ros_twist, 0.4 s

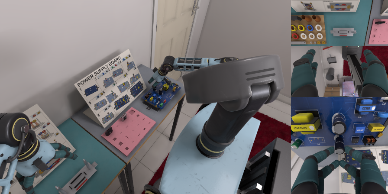R 513 -429 82, 42 2 -91, 0 100 2, 19, tips 18 -17 130, 19 18 131, -19 6 127, -19 -7 127. L 384 281 319, 0 0 -100, 0 -100 0, 112, tips 19 66 131, 19 -66 131, -19 -66 131, -19 66 131. Base. Camera 70 247 814, 41 -55 -73, -79 -61 2

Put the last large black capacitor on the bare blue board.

right_twist: {linear: {x: 0.001, y: 0.001, z: -0.005}, angular: {x: 0.00, y: 0.00, z: 0.00}}
right_gripper: {position: 0.004}
right_thumb: {thumb_x: 0.000, thumb_y: 0.000, thumb_z: 0.000}
right_index: {index_x: 0.000, index_y: 0.000, index_z: 0.000}
right_middle: {middle_x: 0.000, middle_y: 0.000, middle_z: 0.000}
right_ring: {ring_x: 0.000, ring_y: 0.000, ring_z: 0.000}
left_twist: {linear: {x: 0.000, y: 0.000, z: 0.000}, angular: {x: 0.00, y: 0.00, z: 0.00}}
left_gripper: {position: 0.112}
left_thumb: {thumb_x: 0.000, thumb_y: 0.000, thumb_z: 0.000}
left_index: {index_x: 0.000, index_y: 0.000, index_z: 0.000}
left_middle: {middle_x: 0.000, middle_y: 0.000, middle_z: 0.000}
left_ring: {ring_x: 0.000, ring_y: 0.000, ring_z: 0.000}
cmd_vel: {linear: {x: 0.000, y: 0.000}, angular: {z: 0.000}}
